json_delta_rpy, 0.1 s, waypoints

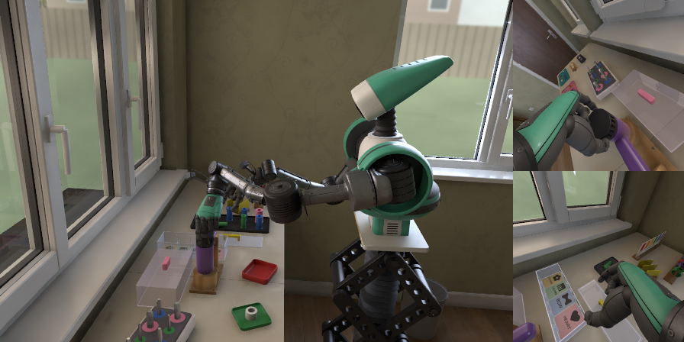R 541 -187 937, 40 32 -86, 63 -78 0, 42, tips 15 8 124, 15 85 125, 6 44 74, -10 40 66, -21 39 59. L 566 92 941, 0 0 -100, -13 -99 0, 36, tips 11 -13 124, 14 -82 125, 6 -45 63, -10 -43 56, -22 -42 51. Base. Camera 273 1236 1563, 11 -94 -32, -99 -13 4

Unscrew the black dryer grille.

{"right": {"position": {"x": 0.1, "y": 0.2, "z": -0.4}, "thumb": {"thumb_x": 0.0, "thumb_y": 0.3, "thumb_z": 0.0}, "index": {"index_x": 0.5, "index_y": 0.2, "index_z": 0.0}, "middle": {"middle_x": -0.2, "middle_y": -0.4, "middle_z": -0.3}, "ring": {"ring_x": -0.7, "ring_y": 0.2, "ring_z": -0.1}, "little": {"little_x": 0.3, "little_y": 0.0, "little_z": -0.2}}, "left": {"position": {"x": 0.1, "y": -0.2, "z": -0.7}, "rotation": {"roll": 0.1, "pitch": 0.1, "yaw": 1.8}, "grip": 0.39, "thumb": {"thumb_x": 0.5, "thumb_y": 0.1, "thumb_z": -0.1}, "index": {"index_x": 0.0, "index_y": -2.0, "index_z": 0.0}, "middle": {"middle_x": 0.0, "middle_y": 0.0, "middle_z": -0.1}, "ring": {"ring_x": -0.1, "ring_y": -0.3, "ring_z": -0.2}, "little": {"little_x": 0.4, "little_y": 0.0, "little_z": 0.0}}, "base": {"forward": 0.0, "left": 0.4, "turn_left": 0.0}}
